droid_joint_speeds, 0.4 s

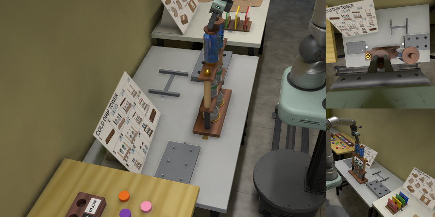R joints -24 -8 -2 108 -9 62 25, 437 128 516, 34 0 -94, 0 -100 0, 17. Torso joints 538. Camera 178 1348 1217, 28 -69 -67, -95 -30 -8

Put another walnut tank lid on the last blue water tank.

[0.00, 0.01, 0.00, 0.05, -0.01, -0.07, 0.01, 0.99, 0.000]
